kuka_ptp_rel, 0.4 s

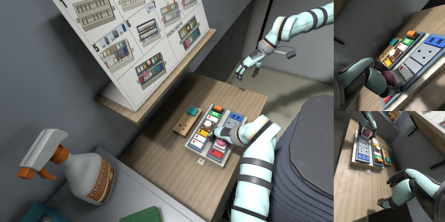R joints 19 64 -35 127 69 -63 27, 373 -207 121, 0 0 -100, 71 71 0, 43, tips 13 11 104, 18 68 105, 4 67 105. L joints 27 36 -62 125 35 -109 109, 346 93 62, 0 -1 -100, -100 1 0, 35, tips 11 -15 104, 14 -62 105, 2 -63 105. Torso joints 290. Base. Camera 269 408 671, 43 -44 -79, -82 -56 -14

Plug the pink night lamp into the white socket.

R: PTP_REL {A1 -0.14, A2 0.08, A3 0.06, A4 0.14, A5 -0.09, A6 0.07, A7 0.03}
R: GRIP(43.6)
L: PTP_REL {A1 -0.13, A2 -0.13, A3 0.32, A4 0.55, A5 0.40, A6 -0.85, A7 0.09}
L: GRIP(36.7)
L: SET_thumb({thumb_x -6.1, thumb_y 43.9, thumb_z 18.5})
L: SET_index({index_x -3.0, index_y -29.3, index_z 10.0})
L: SET_middle({middle_x -1.2, middle_y -17.1, middle_z 5.2})
